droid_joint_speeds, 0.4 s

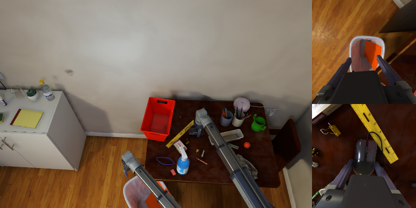R joints 19 151 144 0 -90 -69, 708 -393 18, 0 0 -100, 77 -63 0, 64. L joints 0 155 188 0 -90 0, 793 170 18, 0 0 -100, 0 -100 0, 80. Torso joints 517. Camera 189 416 1677, 45 -36 -81, -66 -75 -3

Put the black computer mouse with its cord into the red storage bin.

[0.00, -0.001, -0.001, 0.00, 0.00, 0.00, 0.32, 0.00, 0.001, 0.001, 0.00, 0.00, 0.00, 0.00, 0.014]
